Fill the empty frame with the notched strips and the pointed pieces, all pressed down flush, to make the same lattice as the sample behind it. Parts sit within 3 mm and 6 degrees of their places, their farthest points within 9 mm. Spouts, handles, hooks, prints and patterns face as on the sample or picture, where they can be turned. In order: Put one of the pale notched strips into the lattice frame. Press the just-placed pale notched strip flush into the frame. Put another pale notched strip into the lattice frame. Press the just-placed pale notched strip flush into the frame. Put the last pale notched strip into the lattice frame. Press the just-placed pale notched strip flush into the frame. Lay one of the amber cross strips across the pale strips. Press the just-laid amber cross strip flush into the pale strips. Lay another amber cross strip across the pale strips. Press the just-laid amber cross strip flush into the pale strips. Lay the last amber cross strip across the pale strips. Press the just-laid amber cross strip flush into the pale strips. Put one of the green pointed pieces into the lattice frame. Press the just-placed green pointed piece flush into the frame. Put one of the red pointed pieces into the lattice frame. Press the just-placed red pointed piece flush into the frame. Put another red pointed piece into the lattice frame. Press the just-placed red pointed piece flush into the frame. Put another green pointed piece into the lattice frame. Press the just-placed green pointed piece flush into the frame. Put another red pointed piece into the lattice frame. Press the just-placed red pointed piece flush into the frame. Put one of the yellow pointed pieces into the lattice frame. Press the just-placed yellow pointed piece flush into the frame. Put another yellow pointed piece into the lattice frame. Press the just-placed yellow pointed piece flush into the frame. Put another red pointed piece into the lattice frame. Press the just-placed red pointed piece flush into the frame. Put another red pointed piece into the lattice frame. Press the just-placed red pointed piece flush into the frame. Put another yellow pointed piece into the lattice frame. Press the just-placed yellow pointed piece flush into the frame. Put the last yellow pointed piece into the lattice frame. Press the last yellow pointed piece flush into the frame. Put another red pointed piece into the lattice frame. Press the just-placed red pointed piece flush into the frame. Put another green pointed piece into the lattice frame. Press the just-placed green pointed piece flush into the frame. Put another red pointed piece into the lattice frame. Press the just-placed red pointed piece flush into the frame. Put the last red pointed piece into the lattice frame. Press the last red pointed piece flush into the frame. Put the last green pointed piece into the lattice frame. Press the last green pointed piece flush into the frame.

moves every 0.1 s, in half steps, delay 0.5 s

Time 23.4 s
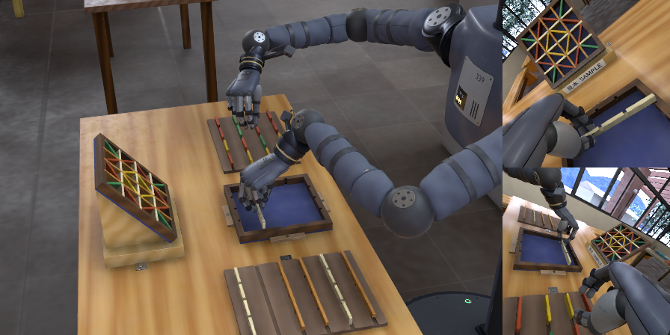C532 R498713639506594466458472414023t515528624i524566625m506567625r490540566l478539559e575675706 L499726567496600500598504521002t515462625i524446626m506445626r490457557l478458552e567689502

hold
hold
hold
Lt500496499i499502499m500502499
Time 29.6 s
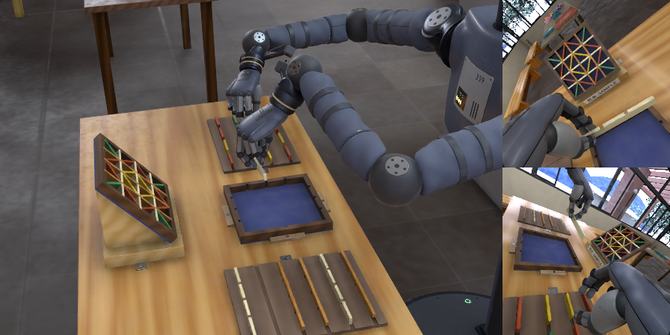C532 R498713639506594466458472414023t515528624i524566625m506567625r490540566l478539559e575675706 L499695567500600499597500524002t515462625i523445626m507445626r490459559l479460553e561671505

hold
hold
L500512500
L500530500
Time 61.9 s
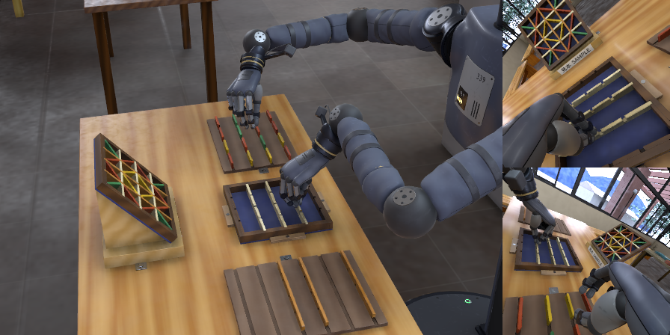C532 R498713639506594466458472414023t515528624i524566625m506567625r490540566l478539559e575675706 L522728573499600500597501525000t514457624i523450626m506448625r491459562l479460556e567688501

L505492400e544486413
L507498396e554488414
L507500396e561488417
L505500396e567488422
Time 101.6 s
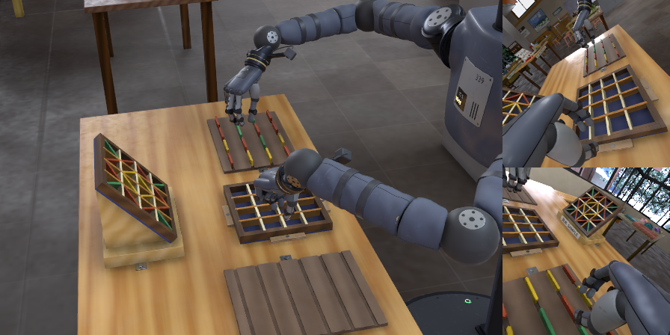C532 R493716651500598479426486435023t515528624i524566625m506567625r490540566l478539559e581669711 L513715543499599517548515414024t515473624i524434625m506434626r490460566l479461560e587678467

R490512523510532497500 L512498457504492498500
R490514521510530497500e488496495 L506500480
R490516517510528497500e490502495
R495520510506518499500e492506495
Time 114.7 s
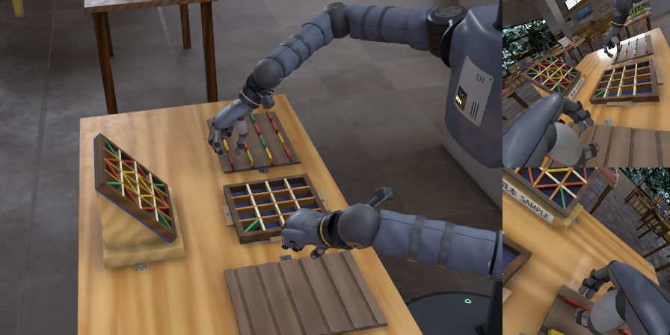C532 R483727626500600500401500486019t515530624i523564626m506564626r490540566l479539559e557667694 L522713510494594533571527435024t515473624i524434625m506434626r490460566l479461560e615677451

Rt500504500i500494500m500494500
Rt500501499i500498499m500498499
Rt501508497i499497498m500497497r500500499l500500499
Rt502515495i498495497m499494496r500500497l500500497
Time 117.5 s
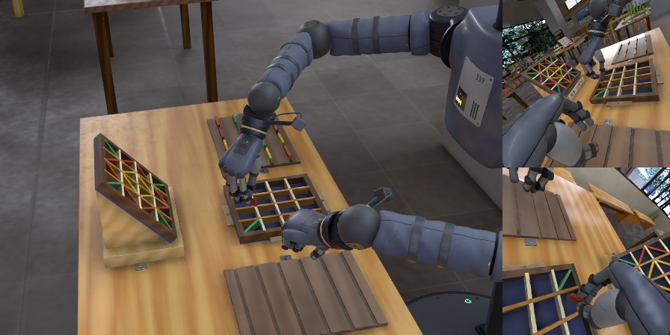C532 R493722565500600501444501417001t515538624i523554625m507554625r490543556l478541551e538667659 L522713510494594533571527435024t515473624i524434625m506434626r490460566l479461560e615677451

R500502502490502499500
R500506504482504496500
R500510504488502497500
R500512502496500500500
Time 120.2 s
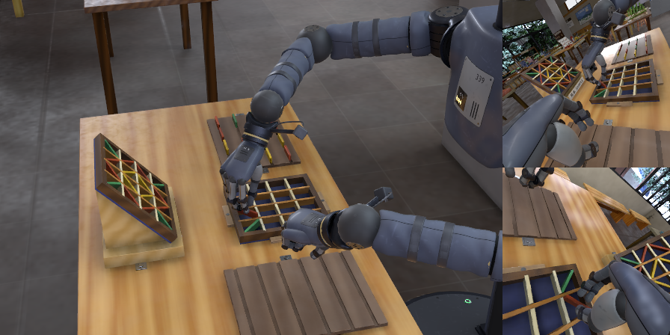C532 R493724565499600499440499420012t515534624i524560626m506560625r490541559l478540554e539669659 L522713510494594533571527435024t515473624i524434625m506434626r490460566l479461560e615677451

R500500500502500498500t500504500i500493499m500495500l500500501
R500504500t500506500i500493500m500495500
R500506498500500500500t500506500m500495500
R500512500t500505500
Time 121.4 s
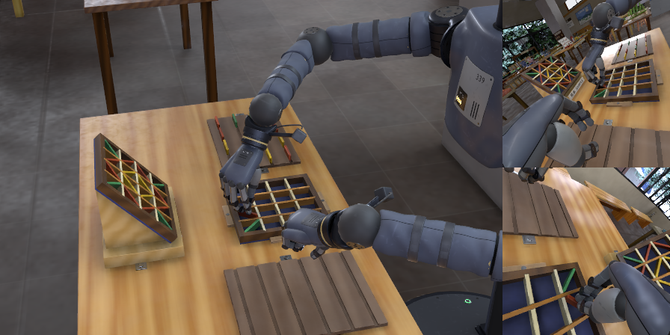C532 R493728565500600500440500420000t515542624i524550625m506551625r490540565l479539558e539671658 L522713510494594533571528435024t515473624i524434625m506434626r490460566l479461560e615677451

R500506502t501506498i499498499m500498499e500494502
R500498500t501498499i501505500m500505500r500500501l501500501
R500482500500502500500t500489500i501512501m500511500r500500502l500500502
R499468506500506502500t500486501i500516501m500515501
R501462538500514500500t500488501i499512500m500511501r500500502
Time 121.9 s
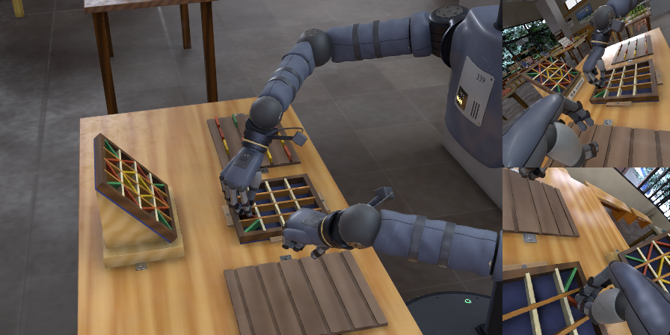C532 R493728565500600500440500420000t515541624i524550625m506551625r490540563l478540557e539671658 L522713511494594533571528435024t515473624i524434625m506434626r490460566l479461560e615677451

R500466570500522500500l500500501
R498478594500526500500
R499492604500528500500i500501500l501499501e533486581
R501500608500528498500
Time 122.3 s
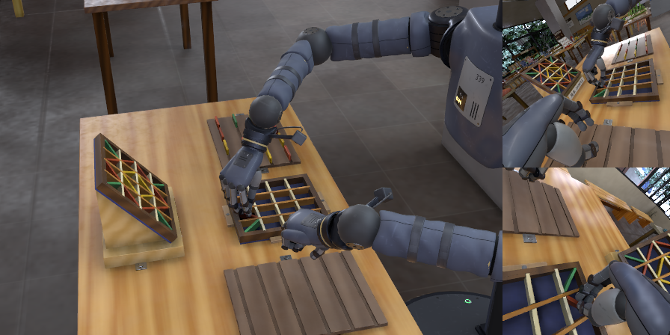C532 R493727565500600500439500420000t515539624i525554625m506555625r490540564l479540557e538670658 L522713510494594533571527435024t515473624i524434625m506434626r490460566l479461560e615677451

R501500606500528498500
R499498606500528500500
R499498606500528500500
R499500608500528498500e549488560
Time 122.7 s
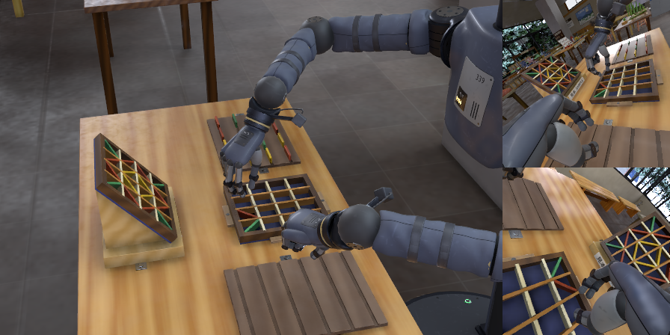C532 R493720578499600500428500430023t515528625i524566625m506566626r490540566l478540559e542666670 L522713510494594533571528435024t515473624i524434625m506434626r490460566l479461560e615677451

R499500606502528500500e551488557
R499498606502528500500e554492553
R501500606500528498500e552490547
R499502602500528500500
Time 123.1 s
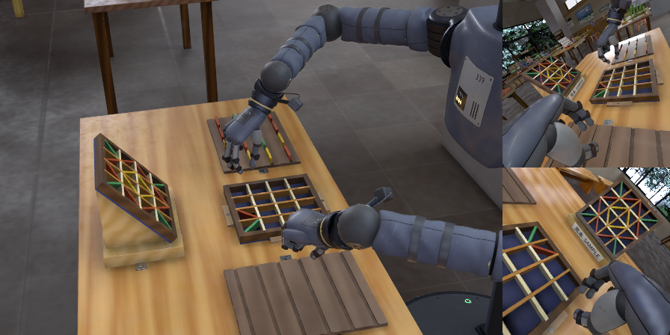C532 R492720605499600500413499450024t515527625i524566625m506566626r490540566l479539560e554665690 L522713510494594533571528435024t515473624i524434625m506434626r490460566l479461560e615677451

R500506590500524500500
R501518558500516500500
R500528526502508500500
R499520508
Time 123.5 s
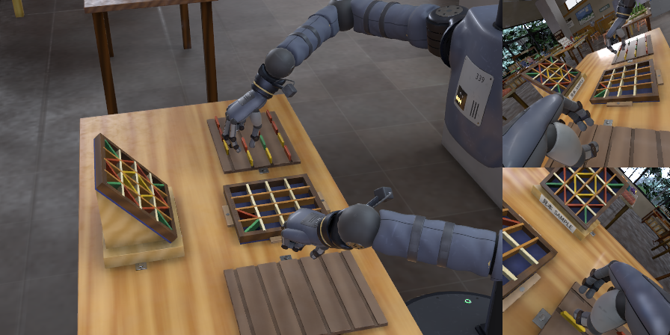C532 R492720629500600500405500470024t515527625i524566625m506566626r490540566l479539560e566662702 L522713510494594533571528435024t515473624i524434625m506434626r490460566l479461560e615677451

hold
R500500500
hold
R500504500t500505500i500496500m500495500
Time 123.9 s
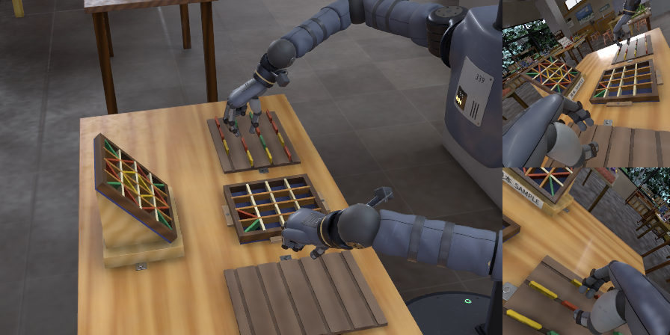C532 R492721645500600500401500485024t515527625i524566625m506566626r490540566l479539560e573662707 L522713511494594533571527435024t515473624i524434625m506434626r490460566l479461560e615677451

R498518498t500506500i500495500m500494500
R498530498498502498500t500506500i500495500m500494500
R498530500t500506500i500495500m500494500
R500524500t500505500i500495500m500494500
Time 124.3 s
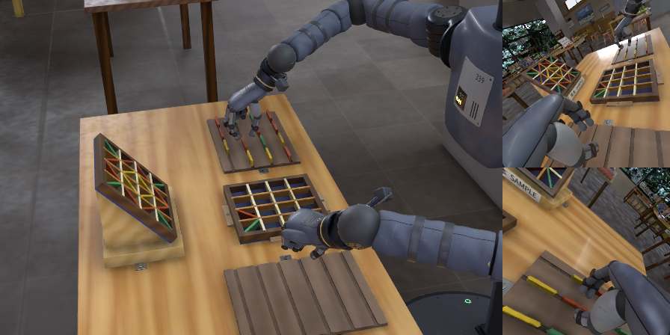C532 R492724646500600501401500486024t515527625i524566625m506566626r490540566l479539560e573663707 L522713510494594533571527435024t515473624i524434625m506434626r490460566l479461560e615677451

Rt500505500i500495500m500494500
R500504500t500505500i500494500m500494500
R500504500t500501499i500494500m500499499
R502504500500500500500t500503499m500497499
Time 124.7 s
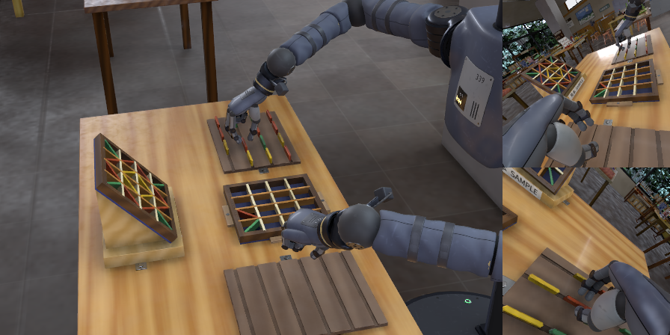C532 R492729646501600500401501487012t515533625i524561625m506560626r490540566l479539560e572664706 L522713510494594533571527435024t515473624i524434625m506434626r490460566l479461560e615677451

Rt500510497i499497499m500495498l500500499
Rt501517494i498495497m499492496r500500497l500500497
Rt502521492i498493496m499490495
Rt502520493
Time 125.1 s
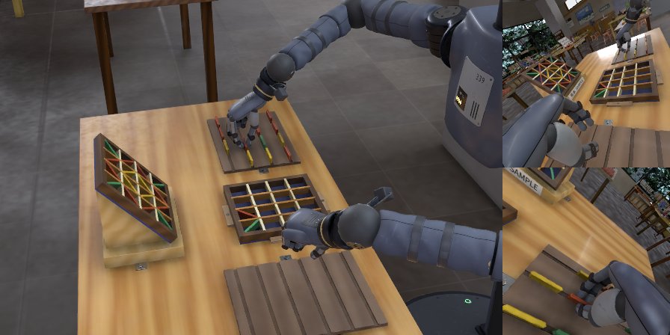C532 R492731646500600500401500487004t515537625i524556626m506555626r490540566l479539560e572665706 L522713510494594533571528435024t515473624i524434625m506434626r490460566l479461560e615677451

R500500500t502518493r500500497l501501498
R500488500l501501498
R500472496500502500500i498492497r500500497l501501498
R500454480500508500500r500500497l500500498
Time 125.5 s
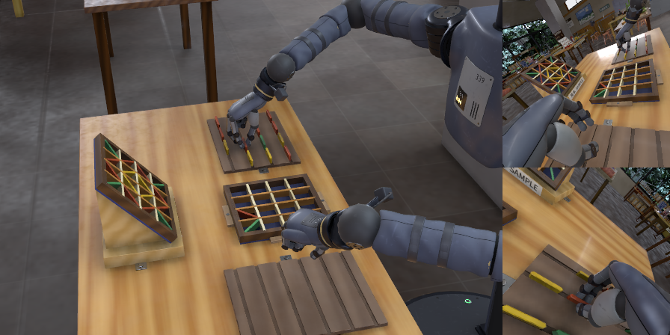C532 R492731646500600500401500486002t515537625i524554626m507554626r490540565l479539558e572665706 L522713510494594533571527435024t515473624i524434625m506434626r490460566l479461560e615677451

R499446460500516500500
R500464432500524500500r499501497l500500498e451494464
R498486409500528500500e431502442
R496496401502528500500e424510427
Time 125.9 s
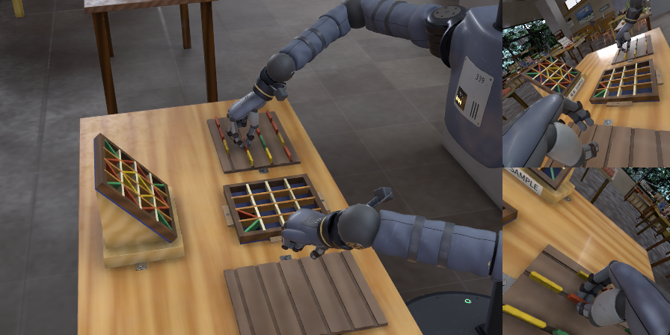C532 R492730646500600500401500487001t515539624i524554625m507555626r491540561l479540555e572665706 L522713511494594533571527435024t515473624i524434625m506434626r490460566l479461560e615677451

R498500402502528500500r500501499l500501499e425514415
R499498402500530502500e430514408
R499498402500530502500e436512402
R498500403500528500500r500501499l500501499e445512399
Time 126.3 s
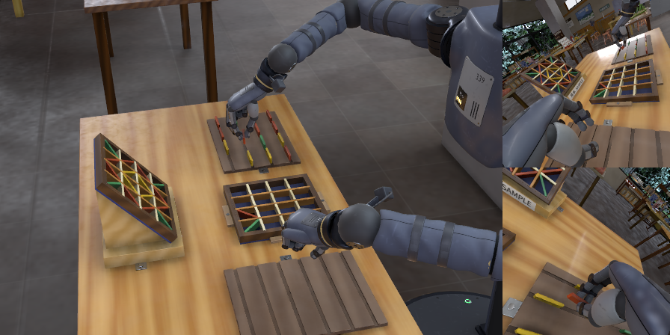C532 R492720635500600499400500501001t515539624i524555625m507554626r490541558l479540553e562664698 L522713511494594533571527435024t515473624i524434625m506434626r490460566l479461560e615677451

R498500403500528500500e451508391
R498500402500528500500
R498500402500528500500
R500506410502526500500
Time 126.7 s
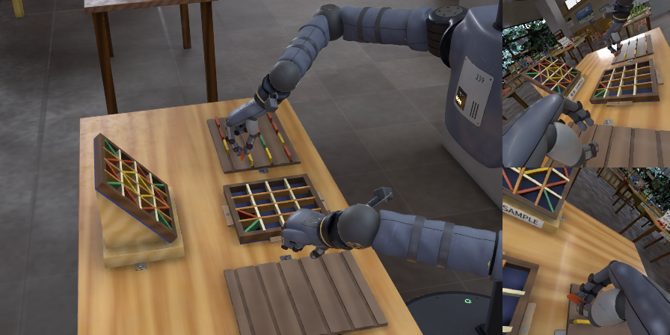C532 R491720615500600500402500520001t515539624i524555625m507554626r490541557l478541552e550666684 L522713511494594533571527435024t515473624i524434625m506434626r490460566l479461560e615677451

R499512422502524502500
R500522452500514502500
R500528482
R500518500
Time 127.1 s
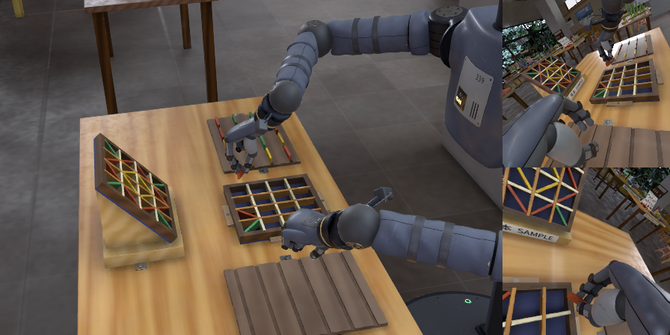C532 R491720594500600500409500541001t515539624i524555625m507554626r490542556l478542551e539668660 L522713510494594533571527435024t515473624i524434625m506434626r490460566l479461560e615677451

hold
hold
hold
R500502498508500497500
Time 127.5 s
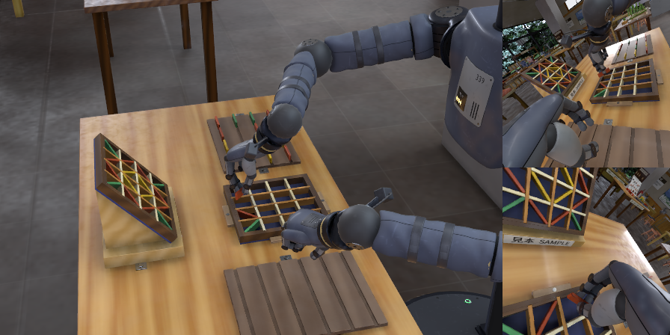C532 R491723577499600501417499556001t515539624i524555625m507554626r490542556l478542551e536671640 L522713510494594533571528435024t515473624i524434625m506434626r490460566l479461560e615677451

R500504496517500493500
R500508496512498495500
R500510498e499496490
R500508500
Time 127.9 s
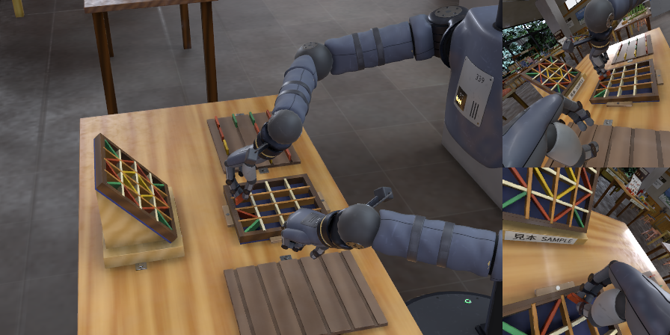C532 R491725577499600501417499556001t515539624i524555625m507554626r490542556l478542551e536673640 L522713510494594533571528435024t515473624i524434625m506434626r490460566l479461560e615677451

R498504500500500502500
R500504500498500504500
R502504500494500503500
R502506502492500505500
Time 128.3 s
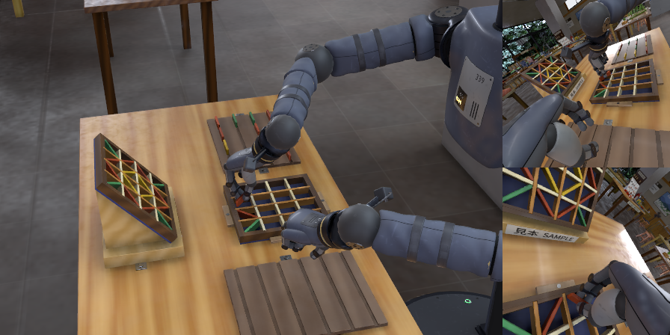C532 R491727576502600509417497555001t515539624i524555625m507554626r490542556l478542551e536672635 L522713510494594533571528435024t515473624i524434625m506434626r490460566l479461560e615677451

R502506502492500505500
R502504502
hold
R500502500
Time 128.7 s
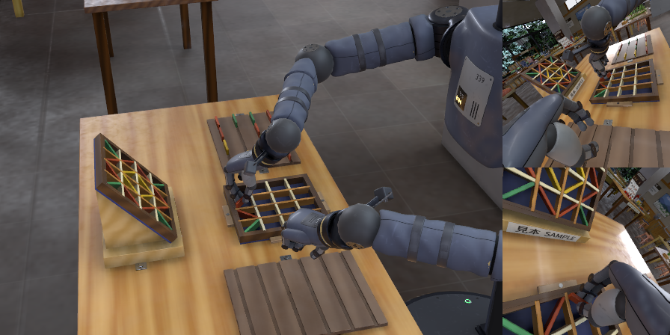C532 R491728576500600508417496555001t515539624i524555625m507554626r490542556l478542551e536672636 L522713510494594533571528435024t515473624i524434625m506434626r490460566l479461560e615677451

hold
Rt502513496i498493497m499492496r500501500
R500500500t501504499i499498499m500497499
Rt500499500i500501500m500501500r500499500
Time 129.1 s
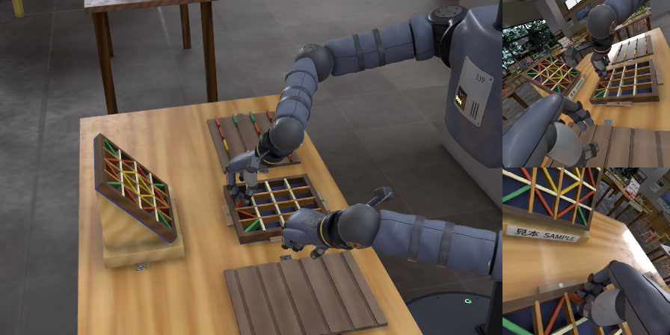C532 R491728577498600503417496555001t515539624i524555625m507554626r490542556l478542551e537673638 L522713511494594533571527435024t515473624i524434625m506434626r490460566l479461560e615677451

R500498500t500498500i500502500m500502500r500499500
R500496500t500497500i500503500m500503500
R500494500t500496500i500504500m500504500
R500488500500502500500i500504500m500505500r500500503l500498504
R500482502496508498500m500503499r500499503l500499503
